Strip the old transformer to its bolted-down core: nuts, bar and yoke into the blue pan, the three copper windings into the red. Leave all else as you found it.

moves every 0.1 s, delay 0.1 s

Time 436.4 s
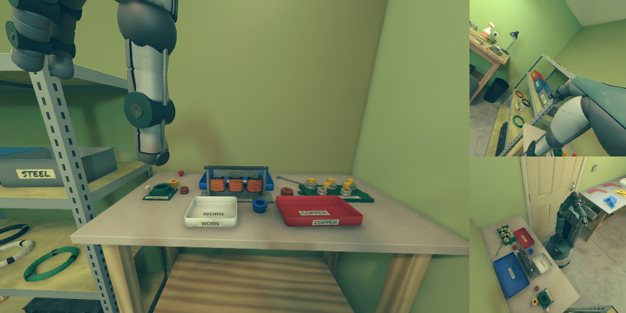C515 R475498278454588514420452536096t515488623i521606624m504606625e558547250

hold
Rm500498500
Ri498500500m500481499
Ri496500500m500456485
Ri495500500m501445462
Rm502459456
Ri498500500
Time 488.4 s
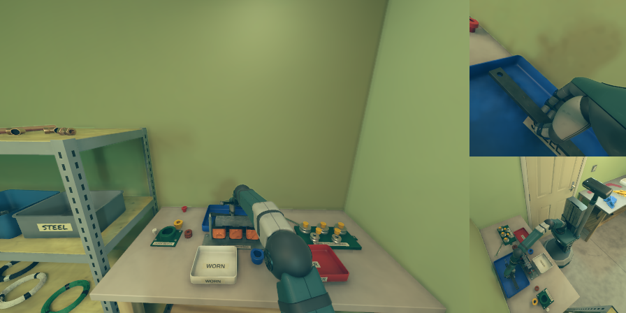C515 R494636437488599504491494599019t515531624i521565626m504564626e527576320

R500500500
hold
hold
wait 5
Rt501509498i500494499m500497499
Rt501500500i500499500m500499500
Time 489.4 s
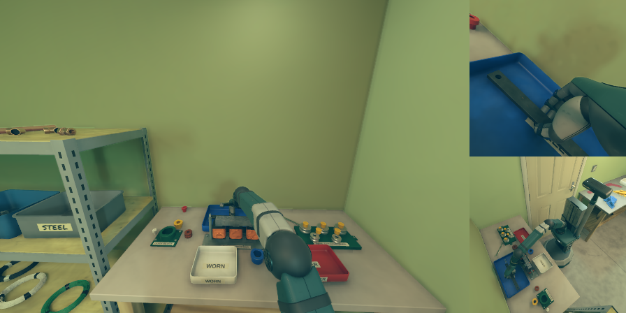C515 R494636437488599504490494599019t515530624i521565625m504563626e527576320

Rt500498500i500502500m500502500
Rt500496500i500504500m500504500
Rt500490500i500511500m500511500
Rt500489500m500511500
hold
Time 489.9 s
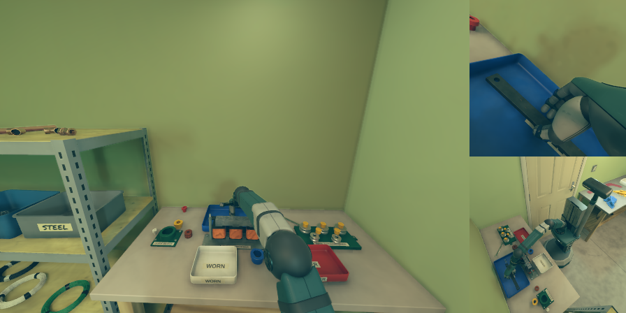C515 R494636437488599505491494599034t515523625i521572626m504571626e527576320

Rt500497500
hold
hold
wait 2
R500493500
R500485500t500499500
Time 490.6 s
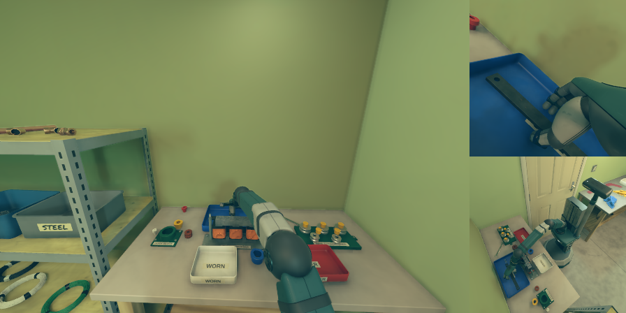C515 R494636437488599504491495599044t515518625i521576626m504576626e527576320

R501479499
R501474500
R500466500
R500458500
R500452499
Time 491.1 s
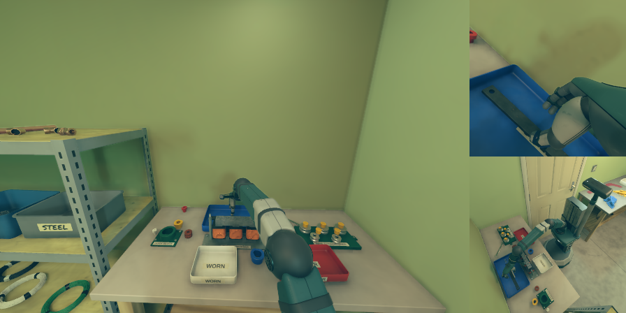C515 R494622437488599505491494599044t515517625i521576626m504576626e527576320

R501451495
R502459483499502501500
R503467469499503503500
R504481457498504504500
R506494451497504504500
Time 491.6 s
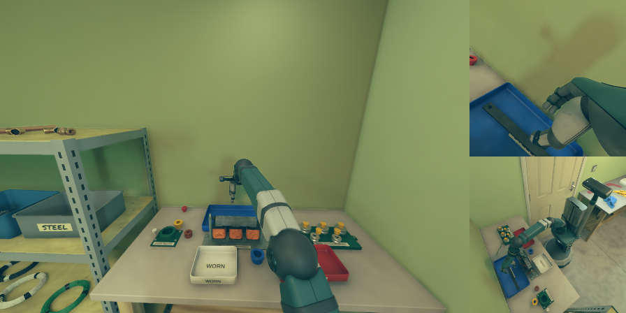C515 R495600428486599504494495600044t515517625i521576626m504576626e529565310

R506500450497505504500
R506501450497505504500
R505507454497504504500
R505513462498503503500
R503518477498502501500
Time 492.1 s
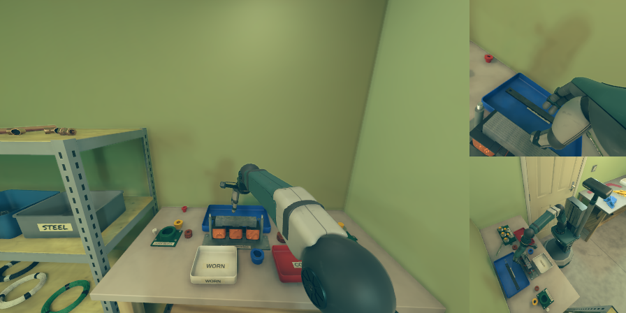C515 R497602402478598502502499600044t515517625i521576626m504576626e535550285

R501521491
R500521499499500500500
R500517500
R500509499
hold
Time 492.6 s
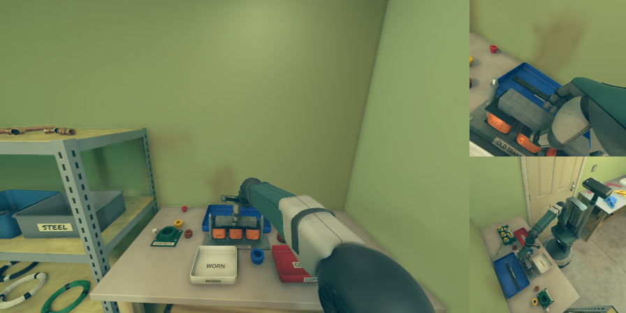C515 R498611398477597501503500600044t515517625i521576626m504576626e535550284

hold
hold
Rt500506500i500494500m500494500
hold
Rt500506500i500493500m500494500
Rt500505500i500493500m500494500
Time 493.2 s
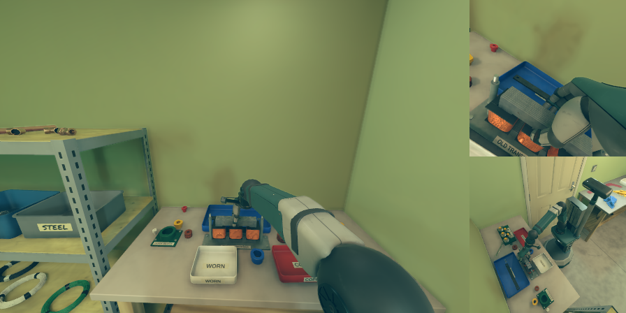C515 R498611398478597501503500600035t515522625i521572626m504571626e535550283

Rt500505499i500498499m500499499
Rt500505499m500500499
Rt500505500i500500499
hold
Rt500499500
Rt500507498i500494499m500496499
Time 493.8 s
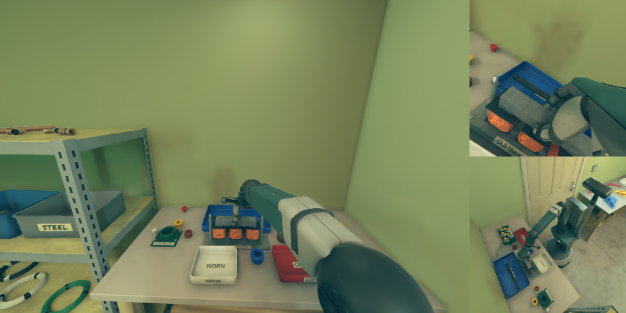C515 R498612398478597501503500600025t515530624i521569625m504570625e535550283

Rt501516495i500488497m500493498
Rt502523492i500484496m500491497
R501498500
R501496500t502522492i499484495m500491497
R500492501
R500486500
R500481500i499485496
R501479499
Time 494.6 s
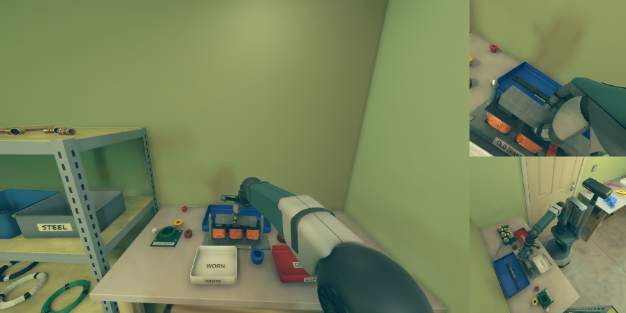C515 R498608398478597500503500600024t515530624i521569625m504569625e535550283

R501481499
R501487500
hold
hold
R502496499
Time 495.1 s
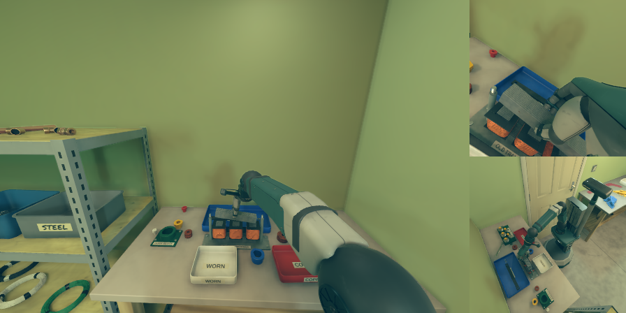C516 R498604398478597500503500600024t515530624i520569625m504569625e535550283

R502495503t503525491i500483495m501491497
R502495511500501500500i500482495m501490497
R502495523t504527490i500481495m501489497
R502494532500502500500
R502494538
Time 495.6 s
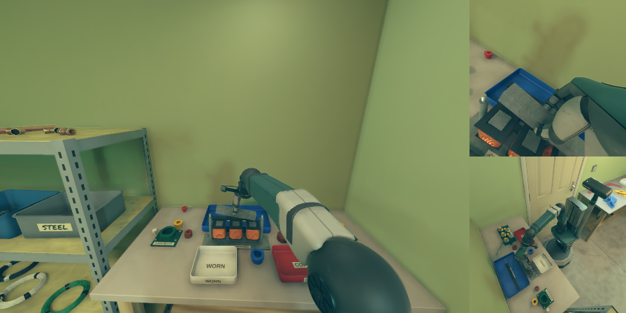C516 R498603407477597501505501600024t515529624i521568626m504569626e534553291

R502495541501502500500
R502502539
R503514533501501500500
R503526522501501500500
R502534511
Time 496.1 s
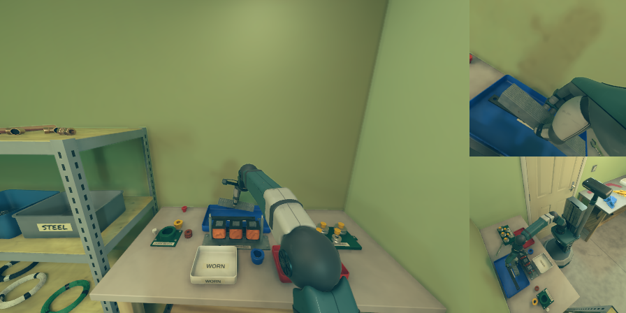C516 R499610425478597501508501600024t515529624i521568626m504569626e531564309

R501536502
R501535499
R502529499
R502520499
R502512499
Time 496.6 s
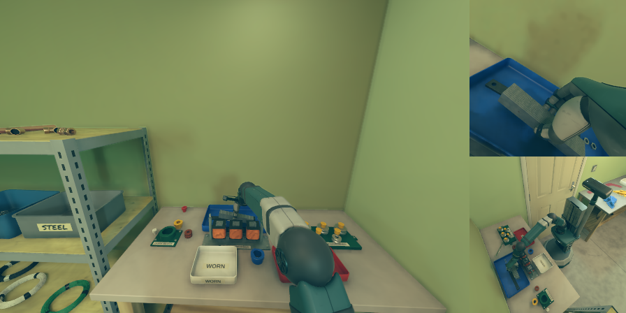C516 R499629426478597501508500600024t515529624i521568626m504569626e530565310

R501507499
R501506499
R501505499
R501504499
hold
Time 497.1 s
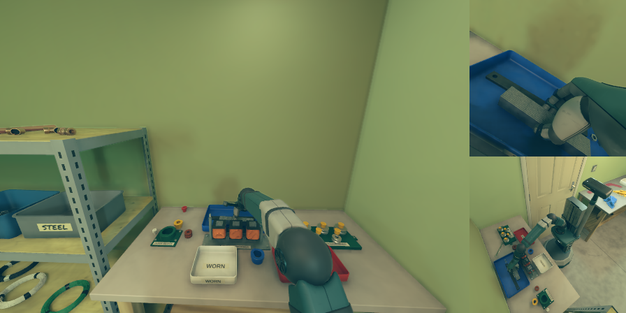C516 R499634426478597502508500600024t515529624i521568626m504568626e530566311

hold
R500500499t502521493i500486496m500493497
Rt501507498i500495499m500497499
Rt500499500i500501500m500501500
Rt500497500i499503500m500503501
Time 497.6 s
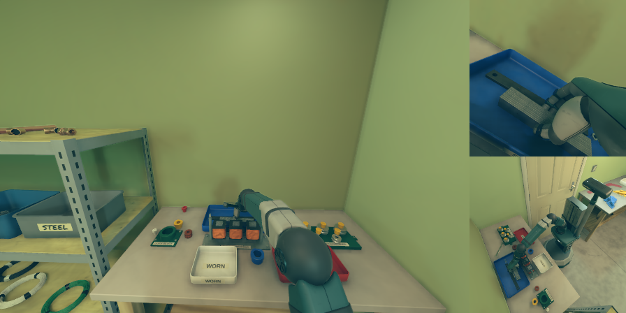C515 R499634426478597502508500600026t515527624i521569626m504569625e530566311

Rt500496500i500505500m500505500
Rt500489500i500509500m500510500
Rt500491500i500506500m500506500
Rt500494500i500502500m500502500
hold
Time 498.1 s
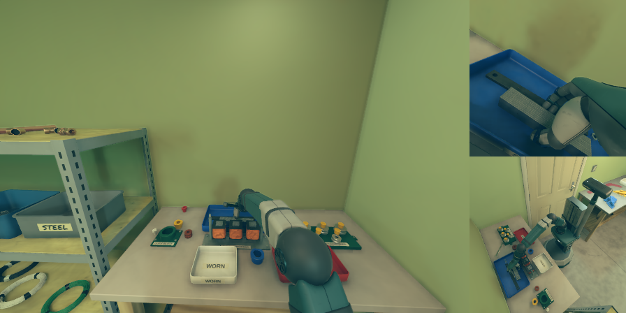C515 R499634426478597502508500600045t515517624i521577626m504577626e530566311

hold
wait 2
R500493500
R500484500t500496500i500505500m500505500
R500476500t500486500i500514500m500514500
R500471500
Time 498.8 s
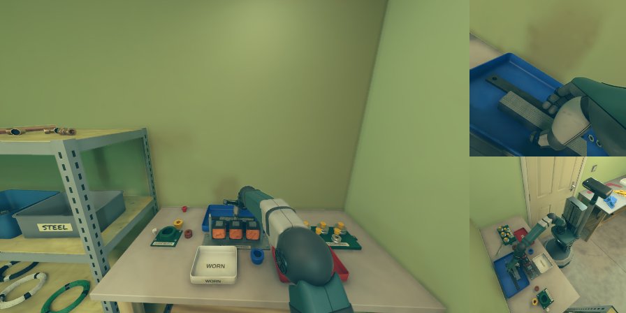C515 R499628426478597502508500600054t515513625i521582626m504582626e530565310

R500462499i500509499
R500455496i500503499
R500456483
R501465469500499500500
R501478456500498499500
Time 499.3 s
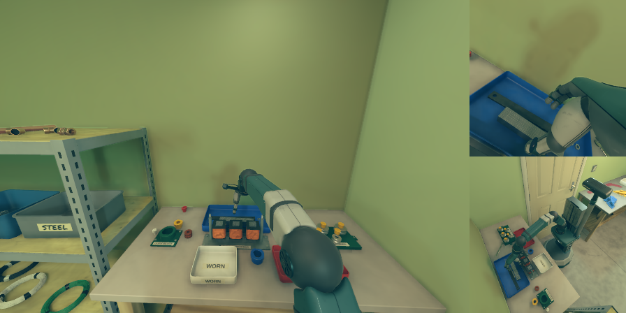C515 R499608419477597502507500600072t515503624i521590625m504590626e532559303

R501493450499497499500
R500508453
R500518463499498500500
R500525479
R500528492
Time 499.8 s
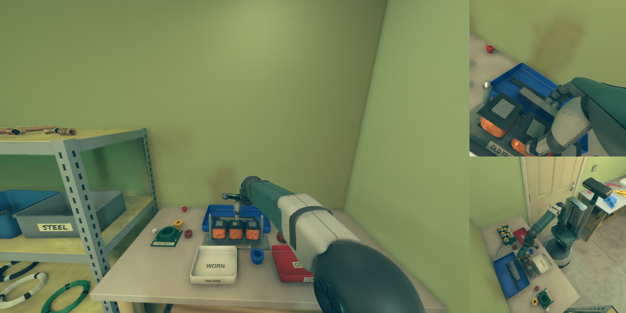C515 R499612399478598501504500600072t515503624i521591625m504590626e535550284

R500526499
R500520500500500500500
R500510500
R500503500
hold
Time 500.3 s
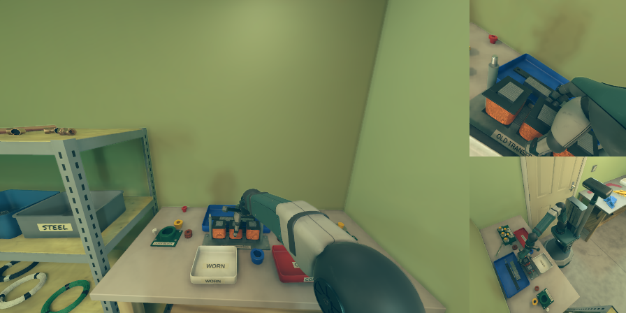C515 R499621398478598501503500600072t515503624i521591625m504590626e535550285

hold
Rt500505500i500494500m500495500
hold
Rt500505500i500494500m500495500
Rt500504500i500495500m500495500
Rt500504500i500495500m500495500
Rt500504500i500500501m500495500
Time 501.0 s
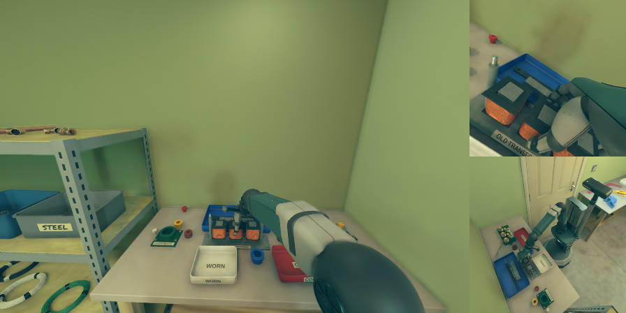C515 R499621398478598501503500600059t515509625i521583625m504584626e535550285

R500500500t500504500i500501500m500499500
Rt500504500
Ri500497499m500497499
Rt501512499i500491500m500494499
Rt501520497i500486499m500491498
Rt501522496i500486498m500491498
R500497500t501523496i499485498m500489498
R500491500
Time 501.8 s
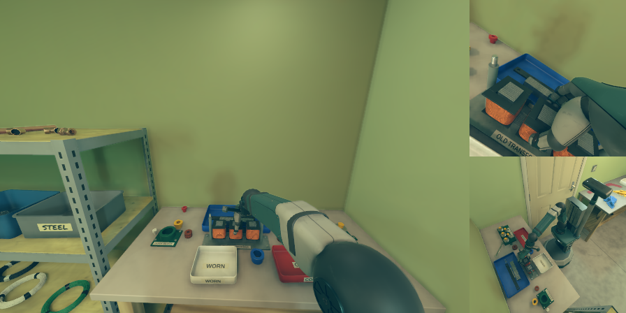C515 R499621398478598501503500600052t515514624i521581625m504581625e535550285

R500481500
R500471500
R500462499
R501456498
R500456491
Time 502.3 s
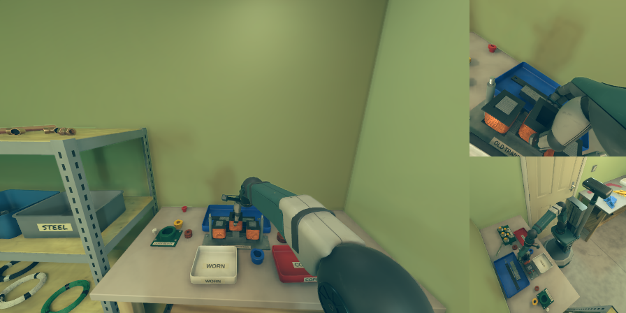C515 R499605398478598501503500600052t515513624i521580625m504581626e535550283

R500462478500499500500
R509472470500500500500
R525484468500503500500
R541493474500507500500
R550499483499510500500
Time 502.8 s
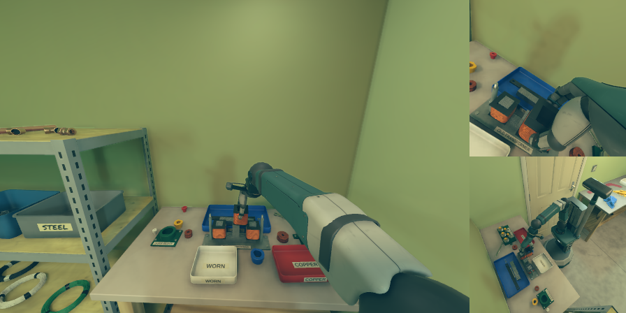C515 R508593385478597502508499600052t515513624i521580625m504581626e540546268

R555503489499511500500
R557504492499512499500
R558503491500512499500
R559503492500513500500
R559503492500513500500
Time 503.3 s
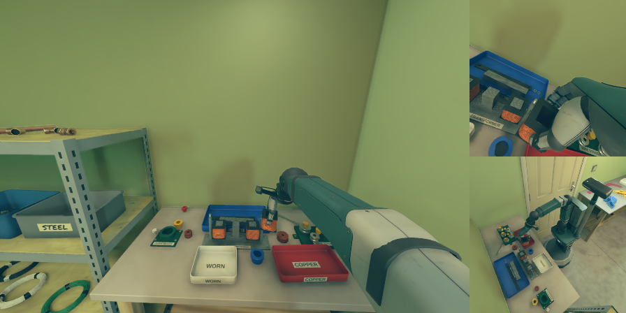C515 R537595380479597507529500596052t515513624i521580625m504581626e542545259

R560503491500513499500
R560504491500513499500
R560503491500514500500
R559506491500514500500
R558509491500513499500
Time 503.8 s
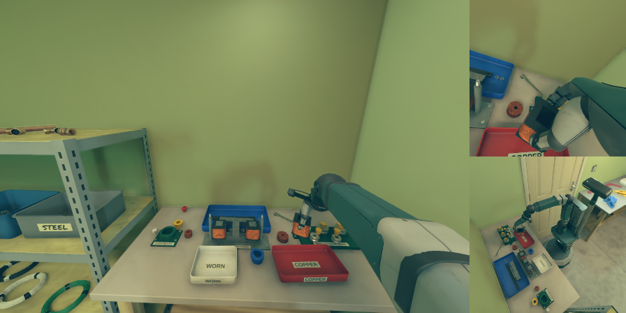C515 R566597375481597512552500585052t515513624i521580625m504581626e542545257

R550517492500511499500
R537529494500508499500
R523532496499505499500
R512527498
R505517499
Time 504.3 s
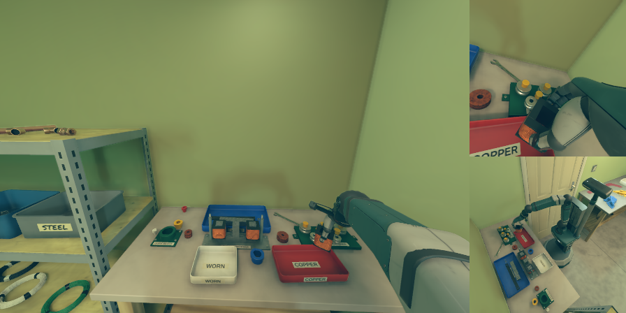C515 R582610373482598513562501578052t515513624i521580625m504581626e544545260

R502507499
hold
hold
hold
R500505500
R500513500
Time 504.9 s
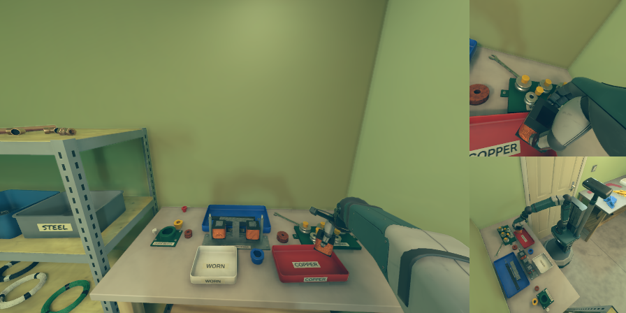C515 R583613373483598513562500578052t515513624i521580625m504581626e544545260

R500521500
R500525500
R501524500
R501519500
R500513499
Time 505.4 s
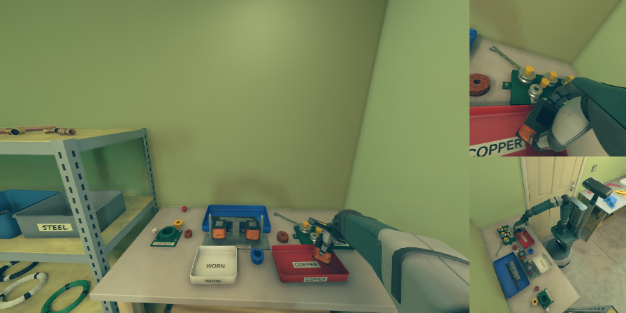C515 R583625373483598513562500578052t515513624i521580625m504581626e545545264

R500509500
hold
R500500500
hold
hold
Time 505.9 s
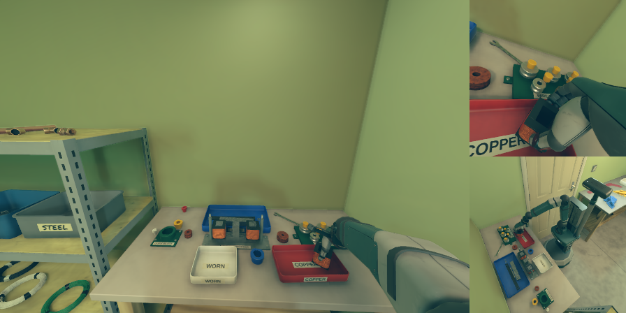C515 R583628373483598513562500578052t515513624i521580625m504581626e546545265

R500500500t501518498i500489499m500493499
Rt500506500i500496500m500497500
Rt500499500i500501500m500501500
Rt500497500i500503500m500503500
Rt500496500i500505500m500505500
Rt500490500i500510500m500510500
